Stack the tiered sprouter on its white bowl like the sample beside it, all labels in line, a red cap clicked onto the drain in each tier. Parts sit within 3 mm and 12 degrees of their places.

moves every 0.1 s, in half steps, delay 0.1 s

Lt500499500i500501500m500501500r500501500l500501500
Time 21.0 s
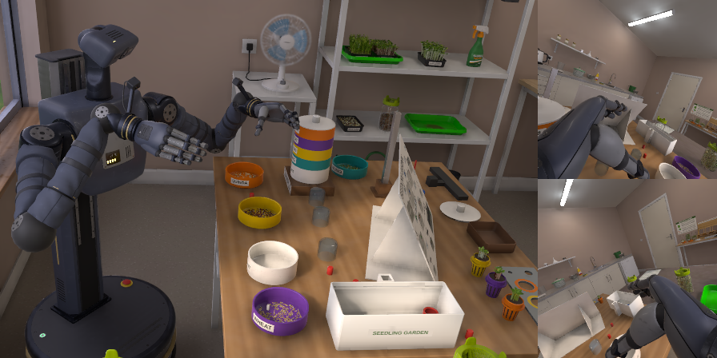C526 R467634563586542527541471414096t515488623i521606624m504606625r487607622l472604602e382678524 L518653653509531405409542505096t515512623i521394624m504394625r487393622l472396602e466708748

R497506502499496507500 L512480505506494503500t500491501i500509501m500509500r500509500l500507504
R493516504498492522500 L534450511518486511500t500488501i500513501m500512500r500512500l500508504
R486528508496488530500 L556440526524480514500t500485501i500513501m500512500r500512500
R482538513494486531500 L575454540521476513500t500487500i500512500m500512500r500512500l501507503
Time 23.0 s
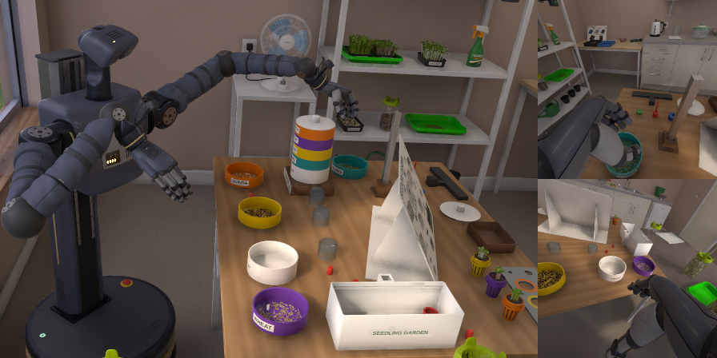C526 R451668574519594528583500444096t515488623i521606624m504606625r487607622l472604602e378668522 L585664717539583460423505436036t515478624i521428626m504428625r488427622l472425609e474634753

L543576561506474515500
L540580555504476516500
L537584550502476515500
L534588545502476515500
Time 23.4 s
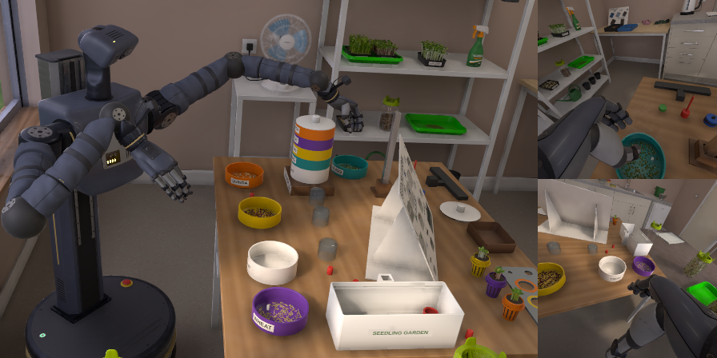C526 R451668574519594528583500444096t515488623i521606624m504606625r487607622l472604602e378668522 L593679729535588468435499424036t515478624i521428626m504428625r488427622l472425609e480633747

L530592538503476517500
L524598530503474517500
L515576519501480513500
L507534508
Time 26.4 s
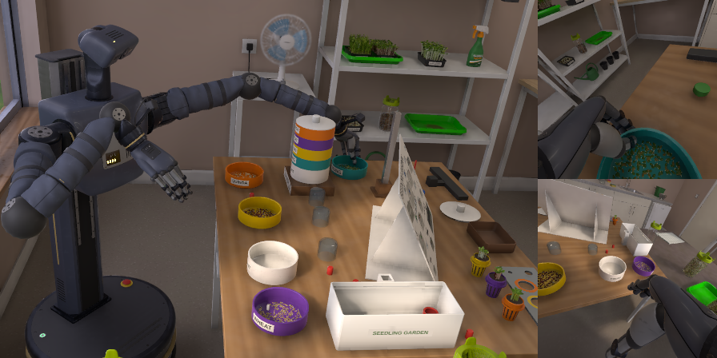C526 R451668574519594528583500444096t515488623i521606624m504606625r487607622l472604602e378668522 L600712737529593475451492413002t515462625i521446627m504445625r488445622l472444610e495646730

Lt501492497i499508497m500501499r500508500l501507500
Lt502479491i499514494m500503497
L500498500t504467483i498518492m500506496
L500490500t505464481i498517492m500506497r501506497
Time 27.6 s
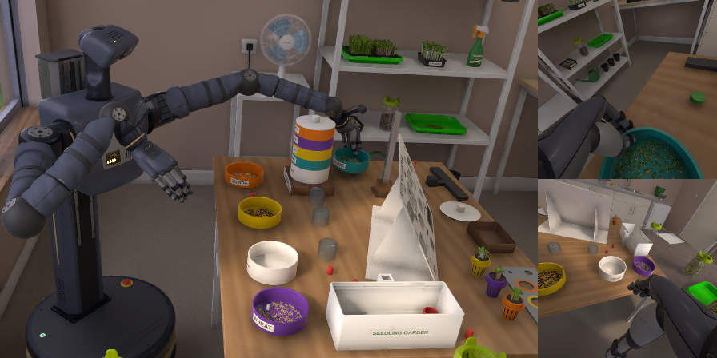C526 R451668574519594528583500444096t515488623i521606624m504606625r487607622l472604602e378668522 L600705737529593476451492413000t515460624i523448626m504448624r487453621l473451610e494643731

R500492500e500492500 L499490498e501488497
R500480500e500480500 L500478500e501476497
R498468501e500468500 L500464500e501466497
R497456499e503460501 L498456501e500462500
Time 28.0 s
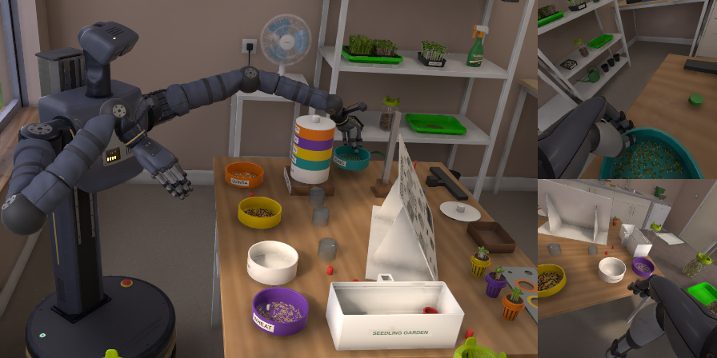C526 R451664574519594528583500444096t515488623i521606624m504606625r487607622l472604602e379664522 L600700737529593476451492413000t515460624i523448626m504448624r487453621l473451610e494639731

R499448498e504454500 L499448498e498458501
R500452500e503456501 L499452498e498458501
R498460501e500460500 L500458500e500460500
R500462500e500460500 L500460500e500460500
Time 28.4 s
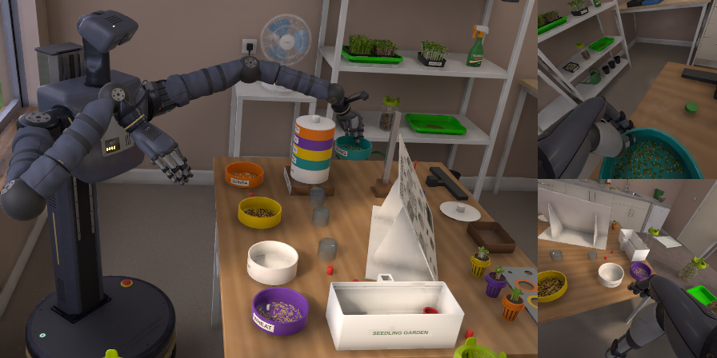C526 R451653574519594528583500444096t515488623i521606624m504606625r487607622l472604602e379654522 L600690737529593475451492413000t515460624i523448626m504448624r487453621l473451610e494630731

R500460500e500458500 L498458501i496522489e500458500
R500462500e500462500 L498460501e500460500
R497460499e500462500 L499460498e500462500
R499464498e500462500 L499464498e500464500
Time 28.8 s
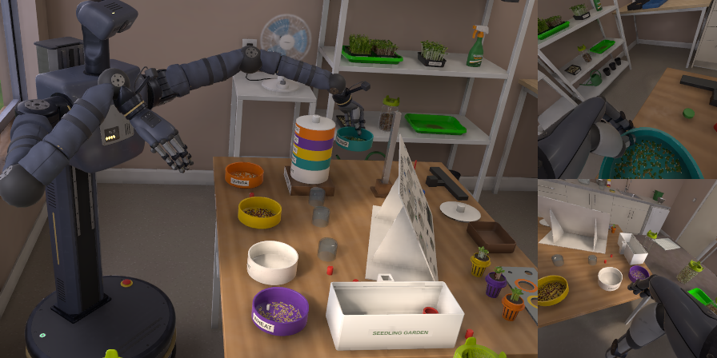C526 R451645574519594528583500444096t515488623i521606624m504606625r487607622l472604602e379646522 L600682737529593476451492413000t515460624i522448626m504448624r487453621l473451610e494621731

R500464500e500464500 L500464500e500464500
R500460500e500460500 L500460500e500462500
R498460501e500460500 L498460501e500460500
R497464499e500464500 L498462501e500462500
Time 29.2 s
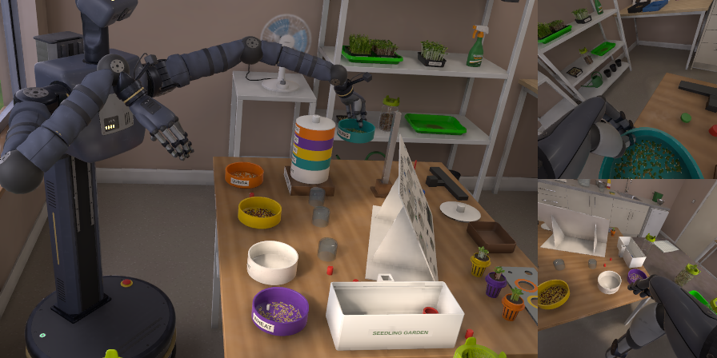C526 R451637574519594528583500444096t515488623i521606624m504606625r487607622l472604602e379637522 L600674737529593476451492413000t515460624i522448626m504448624r487453621l473451610e494613731

R499464498e500464500 L499462498e500464500
R500470500e497466499 L499468498e501466502
R500480500e496474500 L500478500e501472502
hold
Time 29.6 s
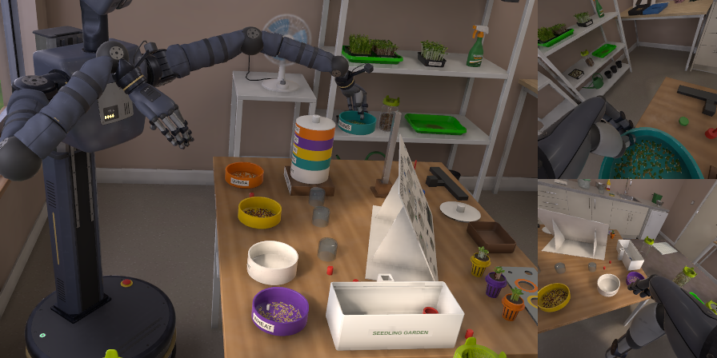C526 R451630574519594528583500444096t515488623i521606624m504606625r487607622l472604602e379630522 L600667737529593475451492413000t515460624i522448626m504448624r487453621l473451610e494606731

L498498501
hold
hold
hold
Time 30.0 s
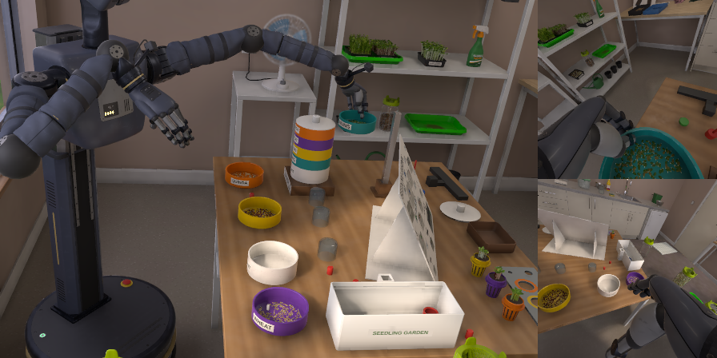C526 R451630574519594528583500444096t515488623i521606624m504606625r487607622l472604602e378630522 L600667737529593476451492413000t515460624i522448626m504448624r487453621l473451610e494605731

L496450505500510500500
L489406509500522500500
L464394506498528501500
L437410499498532501500
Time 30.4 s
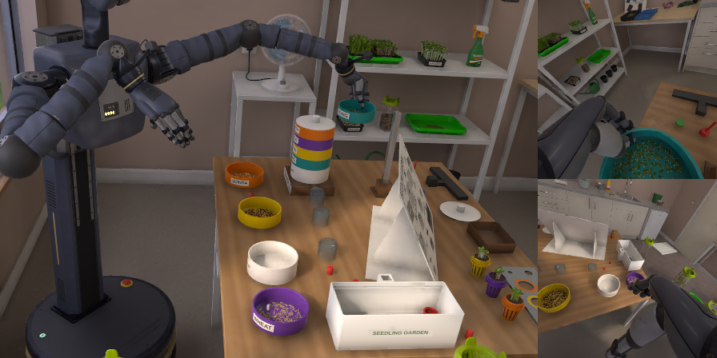C526 R452630574519594528583500444096t515488623i521606624m504606625r487607622l472604602e378630522 L596652738525593472441492420000t515460624i522448626m504448624r487453621l473451610e488600738

L417432487498534501500e426518601
L404454476498534501500e428574605
L399474467498532501500
L400486460498532501500t506468483i497523489
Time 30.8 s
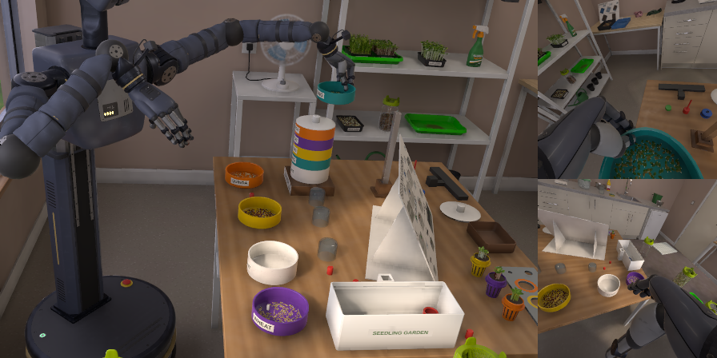C526 R451630574519594528583500444096t515488623i521606624m504606625r487607622l472604602e379630522 L576641734518592466423492437000t515460624i522448626m504448624r487453621l473451610e473613759

L400498448498530501500
L401504443499526503500e487634498
L403510442501524502500e484600493
L405516441501522502500e483574494
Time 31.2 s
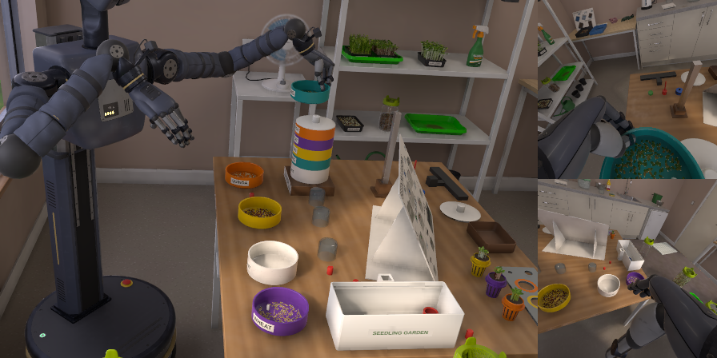C526 R451630574519594528583500444096t515488623i521606624m504606625r487607622l472604602e378630522 L555641722511592463412492453000t515460624i521448626m504449624r487453621l473451610e470642760

L410520434499520503500
L417522425500520504500
L423526420500518504500
L430530416499516503500
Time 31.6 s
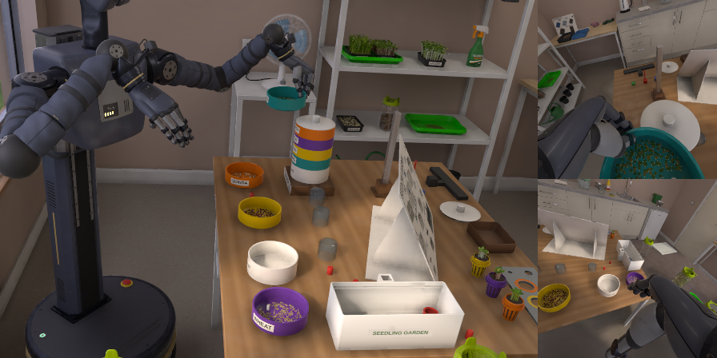C526 R451630574519594528583500444096t515488623i521606624m504606625r487607622l472604602e379630522 L537646707506593463406492466000t515460624i521448626m504449624r487453621l473451610e467653758

L436530410497514504500
L443532406497512504500
L451532401499510503500e513464507
L459532402499510503500e523452503
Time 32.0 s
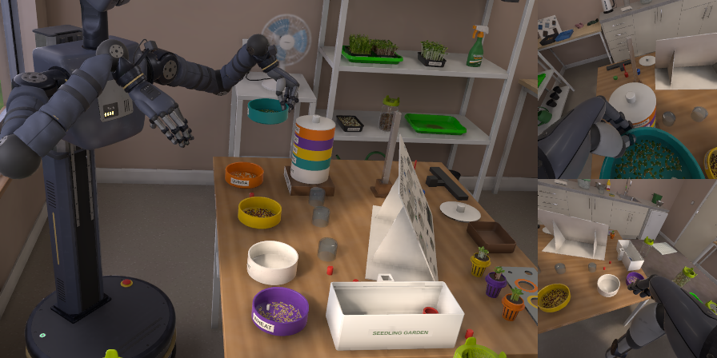C526 R451630574519594528583500444096t515488623i521606624m504606625r487607622l472604602e379630522 L525653687502592462404491474000t515460624i521448626m504449624r487453621l473451610e468651758

L468528415e529446498
L478522428498504501500e529444495
L484520438e533470481
L485526433e546538447
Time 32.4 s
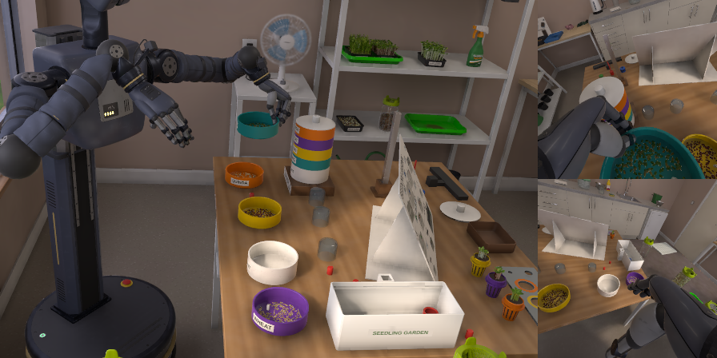C526 R451630574519594528583500444096t515488623i521606624m504606625r487607622l472604602e379630522 L519658671500593462403491478000t515460624i521448626m504449624r487453621l473451610e475641756

L487530416497500504500e559578409
L488532401
L491532395
L492532392500498500500e543546389
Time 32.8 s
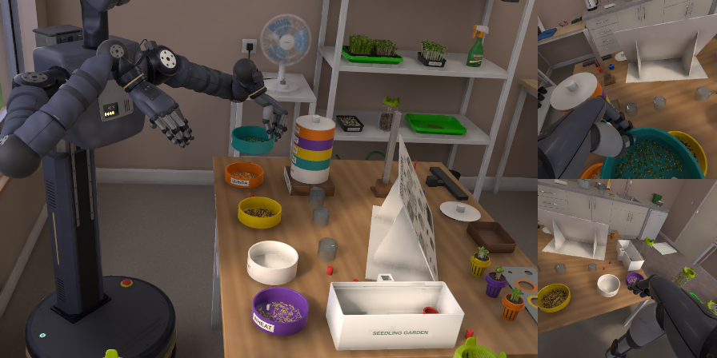C526 R452630574519594528583500444096t515488623i521606624m504606625r487607622l472604602e379630522 L517664654499592461403490478000t515460624i521448626m504449624r487453621l473451610e484654741

L497534392e534534389
L500536394497496499500i498524488r501502499e523532393
L505536394498494501500e515530393
L509536394498492501500e509524397
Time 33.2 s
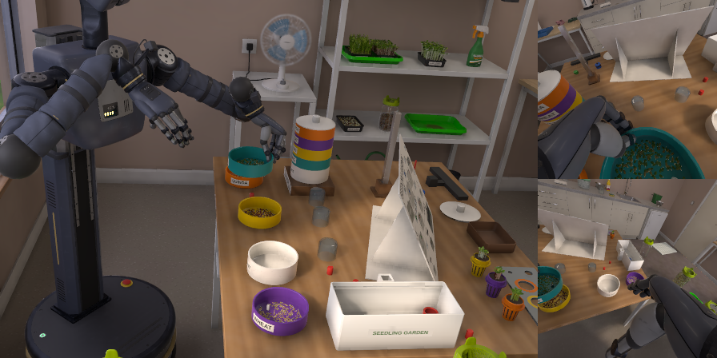C526 R451630574519594528583500444096t515488623i521606624m504606625r487607622l472604602e379630522 L517672627500592461404489475000t515460624i521448626m504449624r488453621l473451610e493664711

L510538396500490500500e502518398
L513540396500490500500e497514401
L516540397497488499500e492510404
L521542399497486499500
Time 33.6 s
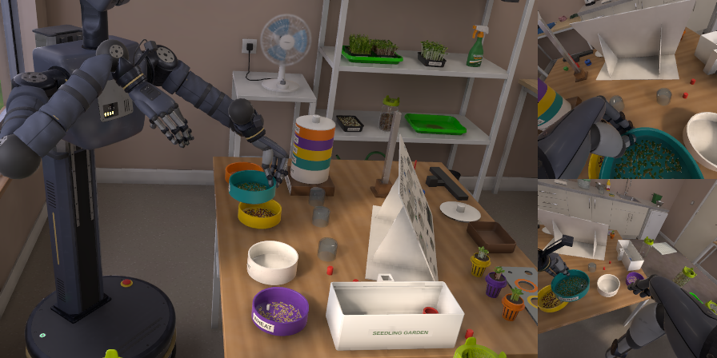C526 R451630574519594528583500444096t515488623i521606624m504606625r487607622l472604602e379630522 L520681604503592461406489468000t515460624i521448626m504449624r488453621l473451610e492667689

L525544401498484501500
L528546411498478501500
L532548427498472501500e481486417
L530540451497474499500e486482439
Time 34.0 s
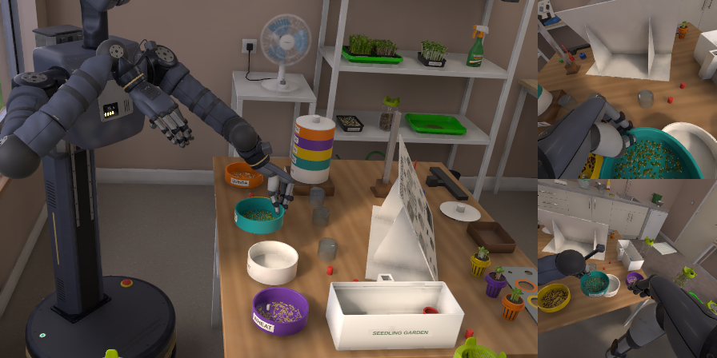C526 R451630574519594528583500444096t515488623i521606624m504606625r487607622l472604602e379630522 L526691585508592462412489454000t515460624i521448626m504449624r488453621l473451610e488666668

L519520480497484499500
hold
L502500503
hold
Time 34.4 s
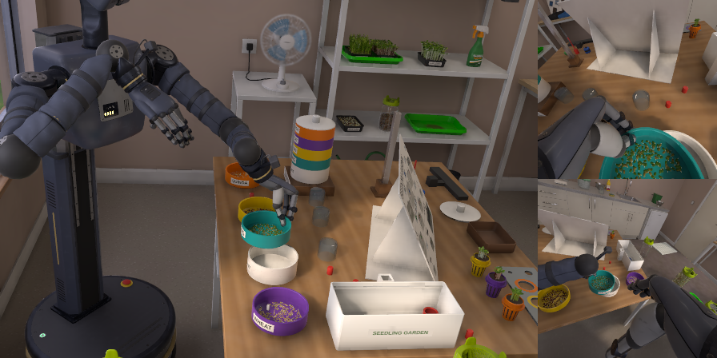C526 R451630574519594528583500444096t515488623i521606624m504606625r487607622l472604602e378630522 L528693582511592462415489448000t515460624i521448626m504449624r488453621l473451610e487665665

hold
L510502481
L519506460500502500500
L523508451
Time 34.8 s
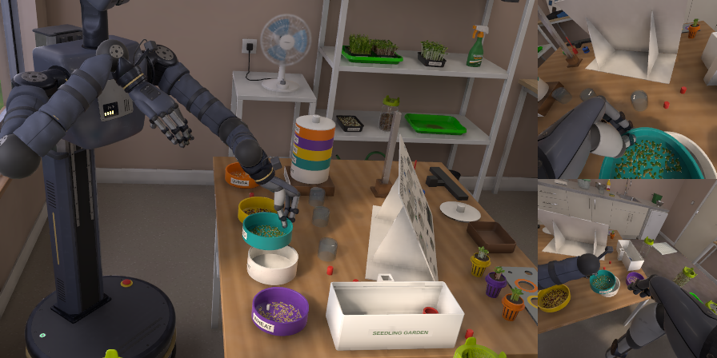C526 R451630574519594528583500444096t515488623i521606624m504606625r487607622l472604602e378630522 L530694578511592462415489449000t515460624i521448626m504449624r488453621l473451610e486663660

L521512456
L516512468
L510512481
L504512491
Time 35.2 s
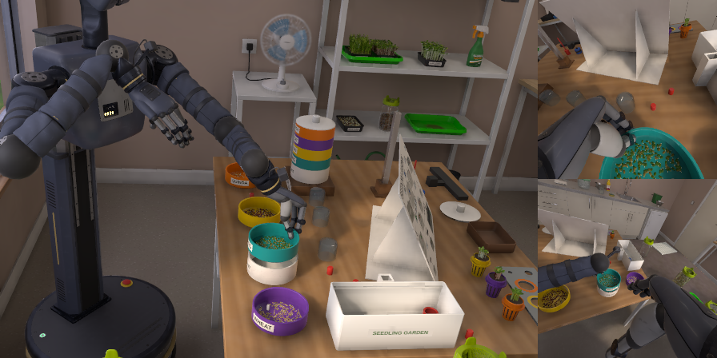C526 R451630574519594528583500444096t515488623i521606624m504606625r487607622l472604602e378630522 L534697570511592462415489449000t515460624i521448626m504449624r488453621l473451610e483660652

L501512497
L500512500
L500510500
L500510500
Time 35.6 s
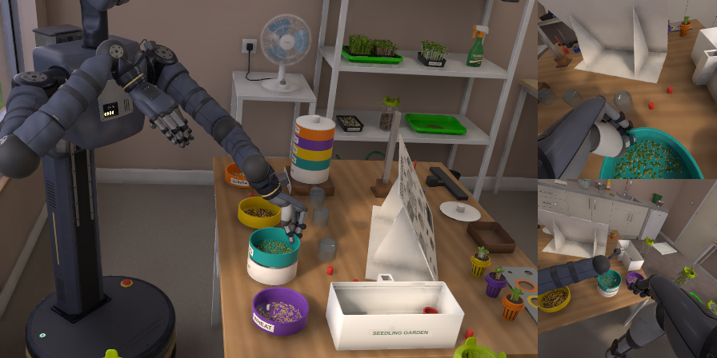C526 R451630574519594528583500444096t515488623i521606624m504606625r487607622l472604602e378630522 L534700570511592462415489449000t515460624i521448626m504449624r488453621l473451610e482660652

L499508503
hold
hold
hold
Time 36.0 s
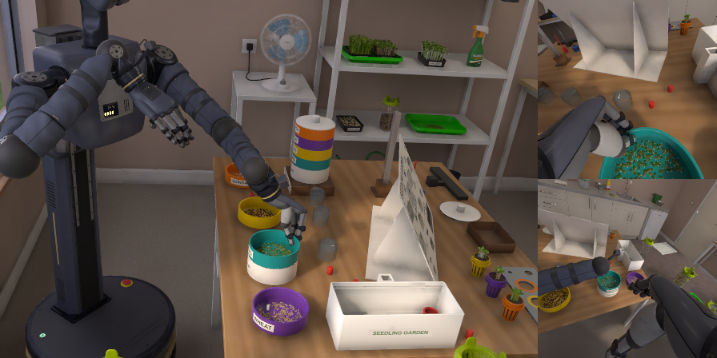C526 R451630574519594528583500444096t515488623i521606624m504606625r487607622l472604602e378630522 L534701570511592462415489449000t515460624i521448626m504449624r488453621l473451610e482661652

L500500500t502483493i498512495m500503499r500501500
Lt500499500i500501500m500501500r500501500
Lt500501500i500499500m500498500r500498500l500498500
Lt500502500i501497500m500497500r500496500l500497500
Lt500503500i500496500m500496500r500497499l500496500
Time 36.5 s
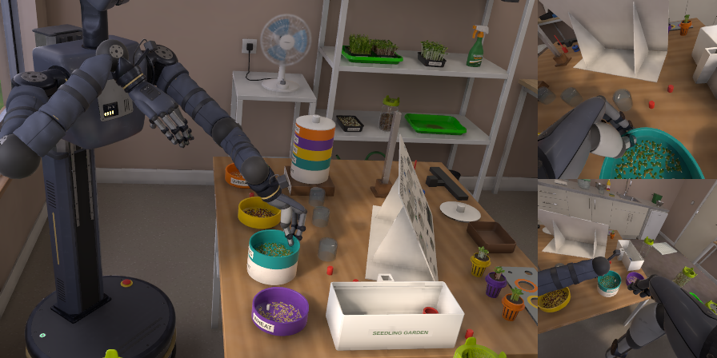C526 R451630574519594528583500444096t515488623i521606624m504606625r487607622l472604602e378630522 L534701570511592462415489449001t515463624i521446626m504447624r488452621l473450609e482661652

Lt500507500i500489500m500492501r500488500l500488500
Lt500515500i500484500m500487501r500479500l499482500
Lt500512500i500487499m500487501l500486500
Lm500491501l501492500
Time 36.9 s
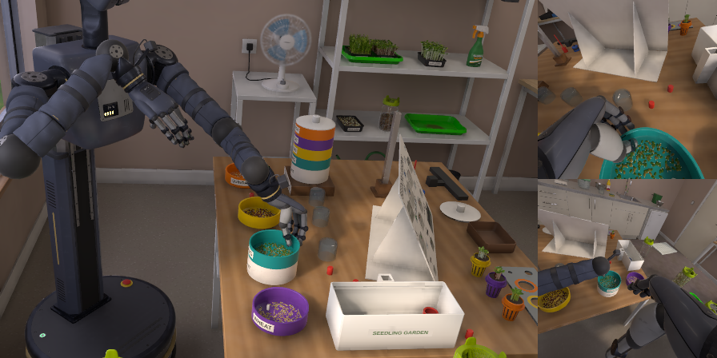C526 R451630574519594528583500444096t515488623i521606624m504606625r487607622l472604602e378630522 L534701570511592462415489449024t515473624i521433626m504436625r487434621l472435610e482661652

Ll500494500
Lm500498500
hold
L500492500
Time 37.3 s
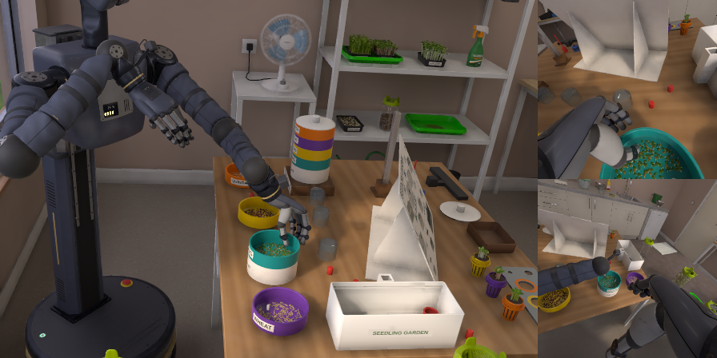C526 R451630574519594528583500444096t515488623i521606624m504606625r487607622l472604602e378630522 L534701570511592462415489449034t515478624i521429625m504429625r488429621l472427610e482661652

L500482500
L500468500
L500458500
L496456514502508499500e522488522
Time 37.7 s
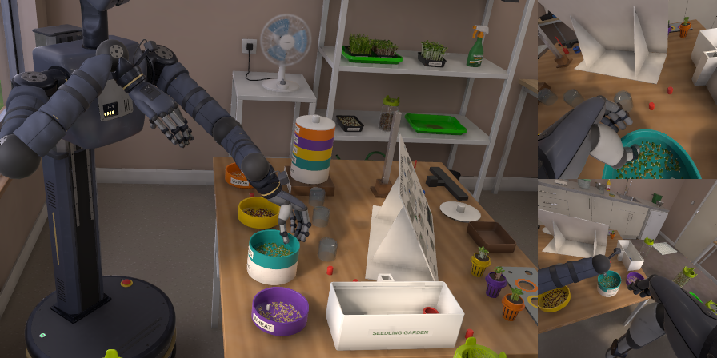C526 R451630574519594528583500444096t515488623i521606624m504606625r487607622l472604602e378630522 L534696570511592462415489449034t515478624i521429625m504429625r488429621l472427610e483659652

L489466541503524498500
L487480551503526498500
hold
L497498506
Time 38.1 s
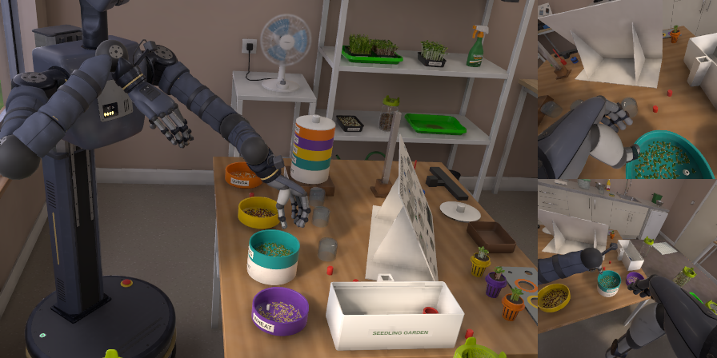C526 R451630574519594528583500444096t515488623i521606624m504606625r487607622l472604602e379630522 L532690578507592462409491460034t515478624i521429625m504429625r488429621l472427610e489661663

hold
hold
hold
hold
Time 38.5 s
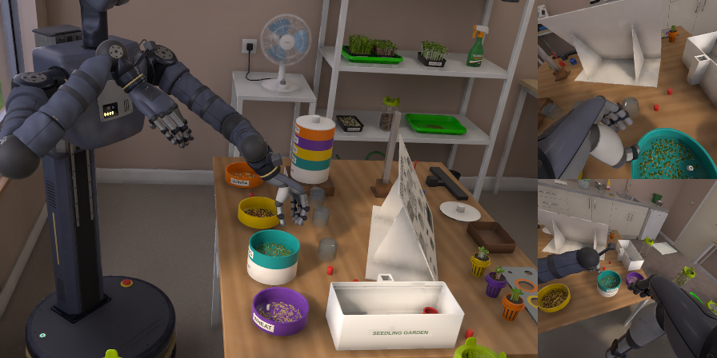C526 R451630574519594528583500444096t515488623i521606624m504606625r487607622l472604602e379630522 L532690577507593463408491461034t515478624i521429625m504429625r488429621l472427610e489661663

L502500503
hold
hold
hold
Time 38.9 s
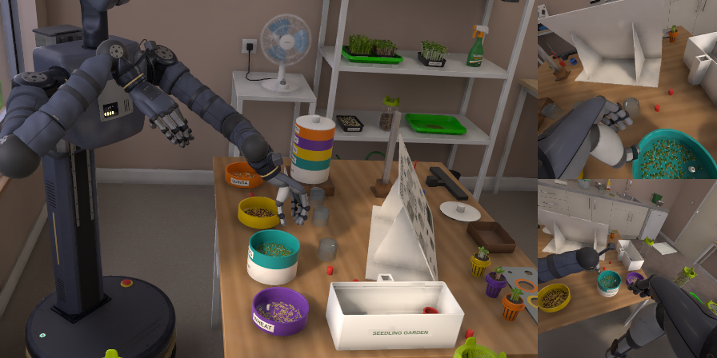C526 R451630574519594528583500444096t515488623i521606624m504606625r487607622l472604602e379630522 L532690578507592463409491461034t515478624i521429625m504429625r488429621l472427610e489661663

hold
Li499499500m500501500
Lt500508502i499490502m500508496r500505498l500501499
Lt500520502i497479502m501524477r501518487l503514495
Lt500527499i495472498m502524462r502529467l506529481
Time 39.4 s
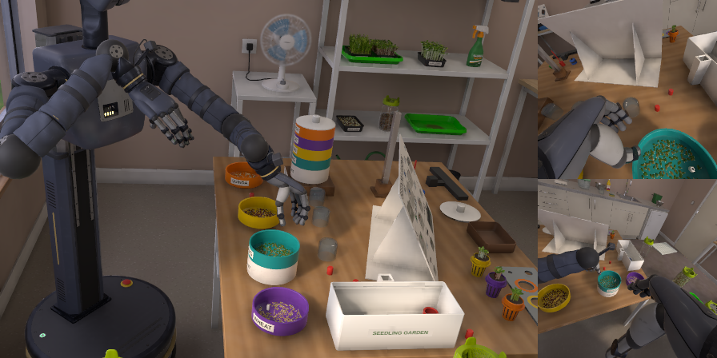C526 R451630574519594528583500444096t515488623i521606624m504606625r487607622l472604602e379630522 L532690578507592463409491461043t515487626i520417628m506442617r488437617l473432608e489661663

Lt500525497i497478497m500514462r502524454l506530464
Li498487497m500505476r501510463l504518460
Li498495498m501502491r501501481l500504473
Lm501500494l500499488
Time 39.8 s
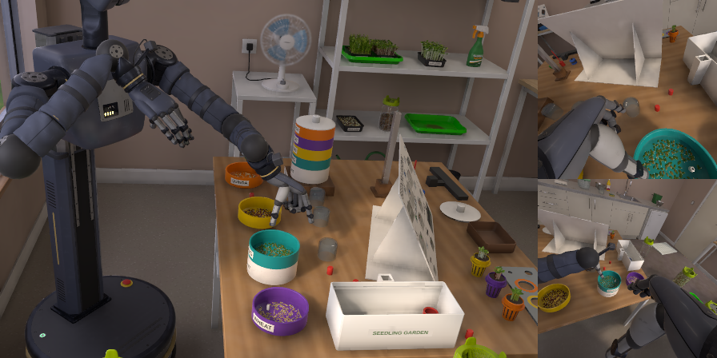C526 R451630574519594528583500444096t515488623i521606624m504606625r487607622l472604602e379630522 L532690578507592463409491461071t514511623i516395624m505457578r490460569l479462564e489661663

Lt501501500i499499500r500500498
Ll501500498
Lr500500499l500500499
hold
hold
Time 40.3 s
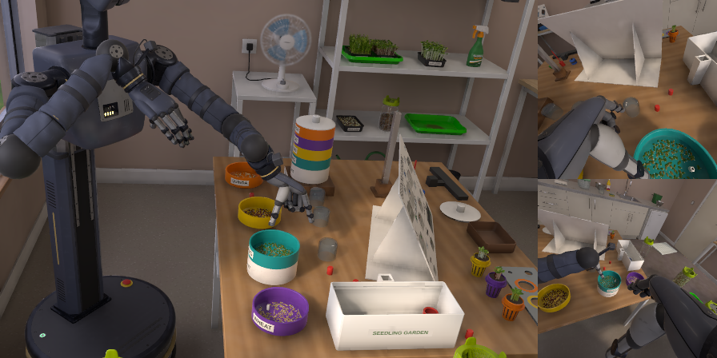C526 R451630574519594528583500444096t515488623i521606624m504606625r487607622l472604602e379630522 L532690578507592463409491461073t515512623i515394624m506456574r490460566l479461560e489661663

L491504533502516499500t500492502i500514502
L481508568503530498500t500488502i500517502
L474510593503532498500t500489501i500515501
L470510602503530498500t500490500i500511500
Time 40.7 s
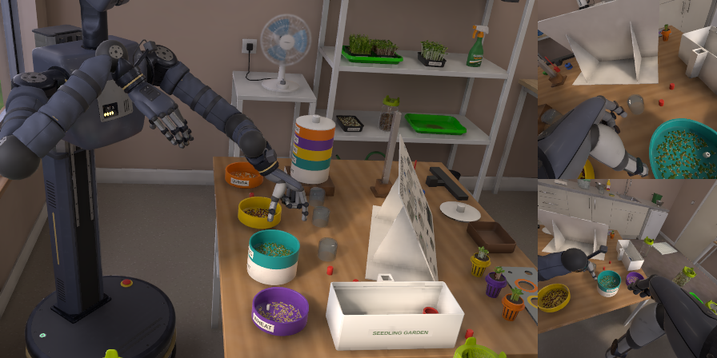C526 R451630574519594528583500444096t515488623i521606624m504606625r487607622l472604602e378630522 L528691590502593464403493476053t516501625i515411626m506456574r490460566l479461560e491666679

L467510605503528498500t500491500i500511500e508512629
L467510605503526498500t500490500i500511500e502502630
L467510605502524499500t500490500i500511500e493496630
L468510607502524499500t500491500i500505500e486486630
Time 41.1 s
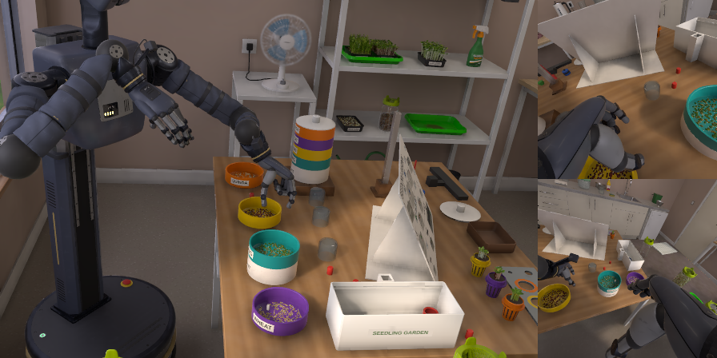C526 R451630574519594528583500444096t515488623i521606624m504606625r487607622l472604602e378630522 L521694612498594465400495495034t515489625i515425626m506456574r490460566l479461560e492667706

L468510607502524499500t500491500i500504500e479474631
L467510605502524499500t500491500e472460630
L466510604502524499500t500499499i500506499r500500499l500500499
L469510604503524498500t500498500i500501500r499500500l501500500
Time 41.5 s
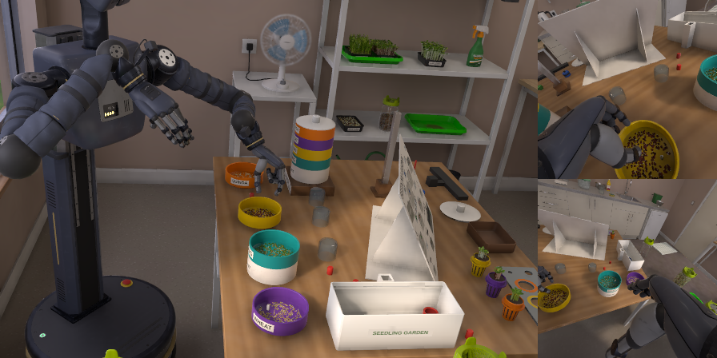C526 R451630574519594528583500444096t515488623i521606624m504606625r487607622l472604602e379630522 L515696635493594467401497512022t516480625i515429626m506456574r490460566l478461560e486659735

L469514604503526496500t500498500
L470518602501528497500
L471526592501530497500
L476530575501530497500r501500500
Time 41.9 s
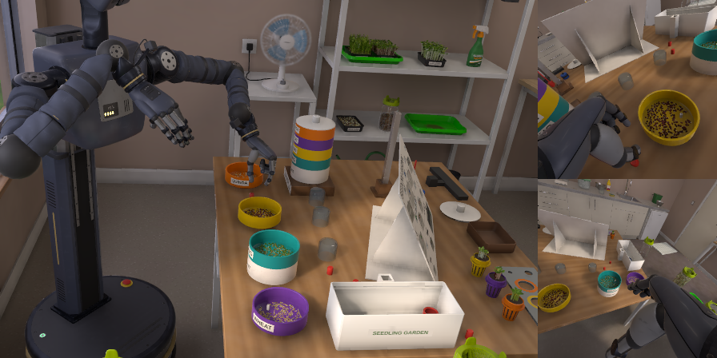C526 R451630574519594528583500444096t515488623i521606624m504606625r487607622l472604602e379630522 L508700657490595470405500532021t516478625i515429626m506456574r489460566l479461560e475637757

L486522545502520499500
L496508514500508500500t499499500
hold
L500500500
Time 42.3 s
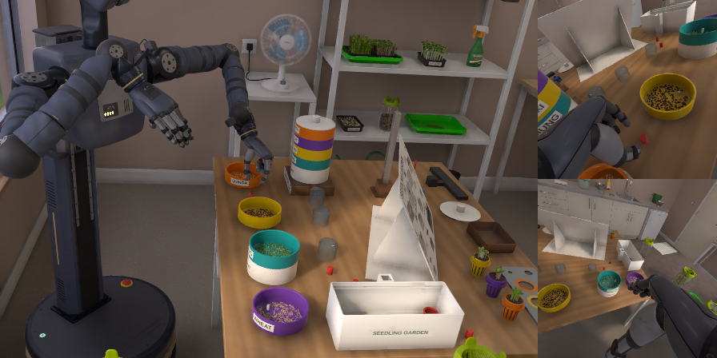C526 R451630574519594528583500444096t515488623i521606624m504606625r487607622l472604602e379630522 L506703662488595472409500541020t515477625i515429626m506456574r491460566l479461560e472630760

L499502498
L496520489
L494538481
L495544482
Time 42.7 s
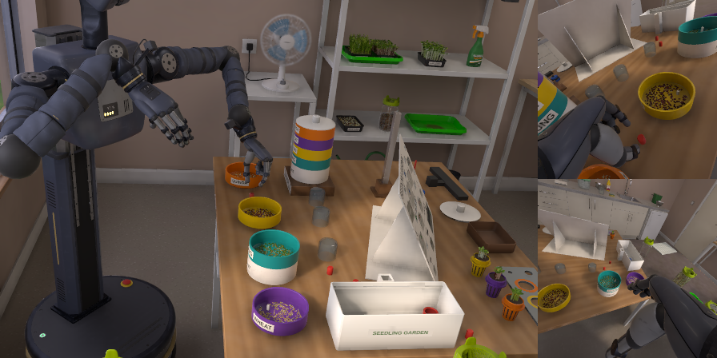C526 R451630574519594528583500444096t515488623i521606624m504606625r487607622l472604602e379630522 L505707660488595472409500541020t515477625i515429626m506456574r491460566l479461560e473635759

L496540489
L497530495
L497520499
L498512501
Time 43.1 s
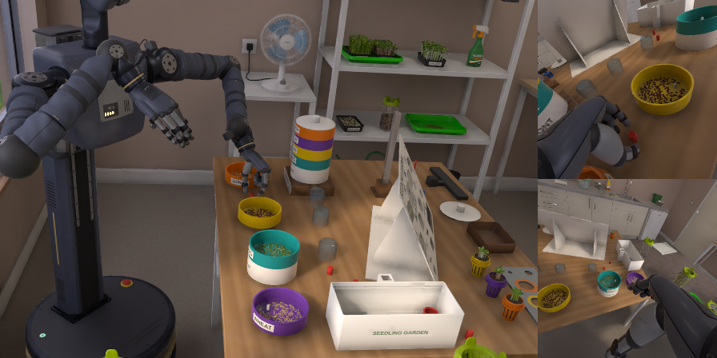C526 R451630574519594528583500444096t515488623i521606624m504606625r487607622l472604602e379630522 L505714659488595472409500541020t515477625i515429626m506456574r491460566l479461560e474640757

L500504500
hold
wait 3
L499500498
hold
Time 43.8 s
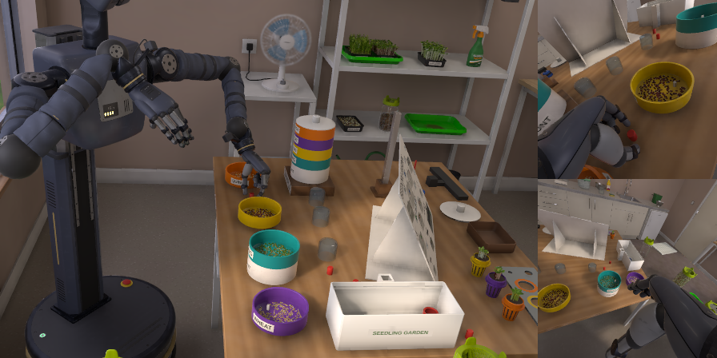C526 R451630574519594528583500444096t515488623i521606624m504606625r487607622l472604602e379630522 L505714659488595472409500541020t515477625i515429626m506456574r491460566l479461560e474641757

hold
hold
Lt500494500i499506500
hold
Lt500494500i500507500
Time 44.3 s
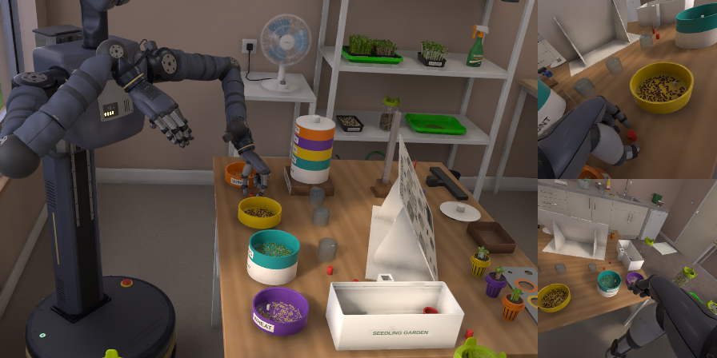C526 R451630574519594528583500444096t515488623i521606624m504606625r487607622l472604602e379630522 L505714658488595472409500541013t515473625i515433626m506456574r491460566l479461560e474641757

Lt500495500i501507500
Lt500495500i501507500
Lt500495500i501507500
hold
